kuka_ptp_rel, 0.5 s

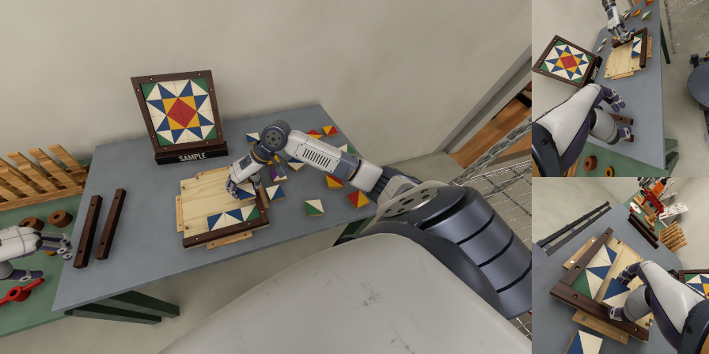R joints 20 46 -27 109 75 -74 -41, 459 -202 869, -1 0 -100, 29 96 -1, 49, tips 15 14 125, 24 78 125, 7 79 125, -10 43 56, -22 42 51. L joints 65 70 -72 106 107 -60 -49, 479 271 961, 0 1 -100, -26 97 1, 38, tips 15 -20 125, 24 -74 125, 6 -73 125, -10 -40 66, -21 -39 59. Torso joints 729. Base. Head -35 52. Camera 112 -42 1433, 50 -35 -79, -57 -82 0

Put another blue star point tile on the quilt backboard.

R: PTP_REL {A1 1.29, A2 -2.94, A3 -2.42, A4 -0.97, A5 -2.94, A6 0.35, A7 1.50}
R: GRIP(34.4)
